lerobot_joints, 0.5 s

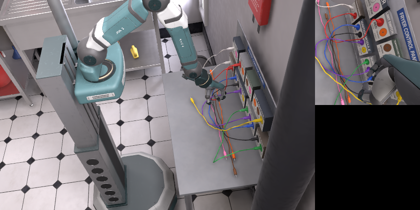R joints 7 47 122 -21 -38, 532 -65 231, -1 -37 -93, 91 39 -17, 10, tips 18 30 106, 18 65 107, 7 44 74. Torso joints 900. Camera 326 -975 1359, -4 64 -76, 99 -9 -13
{"j1.pos": 6.8, "j2.pos": 46.9, "j3.pos": 121.6, "j4.pos": -21.1, "j5.pos": -38.1, "grip.pos": 10, "thumb_x.pos": 17.6, "thumb_y.pos": 29.5, "thumb_z.pos": 106.2, "index_x.pos": 17.6, "index_y.pos": 64.6, "index_z.pos": 107.3, "middle_x.pos": 6.6, "middle_y.pos": 43.7, "middle_z.pos": 73.7, "t1.pos": 900.2}

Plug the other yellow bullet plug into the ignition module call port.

{"j1.pos": -1.9, "j2.pos": 61.3, "j3.pos": 125.8, "j4.pos": -44.6, "j5.pos": -2.6, "grip.pos": 10, "thumb_x.pos": 18.1, "thumb_y.pos": 29.8, "thumb_z.pos": 106.0, "index_x.pos": 17.6, "index_y.pos": 64.5, "index_z.pos": 107.2, "middle_x.pos": 6.6, "middle_y.pos": 43.7, "middle_z.pos": 73.6, "t1.pos": 900.1}
